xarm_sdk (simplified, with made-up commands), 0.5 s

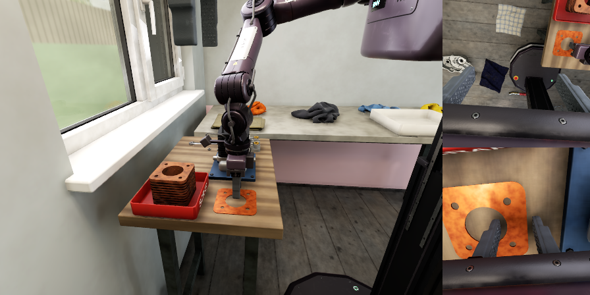R 409 -41 12, 0 0 -100, 1 -100 0, 42. L 433 228 399, 0 0 -100, 0 -100 0, 110. Base. Camera 369 512 383, 14 -91 -40, -99 -14 -2
right.set_servo_cartesian([408.8, -41.3, 12.0, 180.0, 0.0, 0.3])
right.set_gripper_position(327)
left.set_servo_cartesian([433.1, 227.9, 399.3, -180.0, 0.0, -0.1])
left.set_gripper_position(850)
base.move(0.0, 0.0, 0.0)

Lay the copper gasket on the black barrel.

right.set_servo_cartesian([408.9, -41.6, 9.4, 179.9, 0.1, 0.3])
right.set_gripper_position(0)
left.set_servo_cartesian([433.9, 228.1, 399.0, -180.0, 0.0, -0.1])
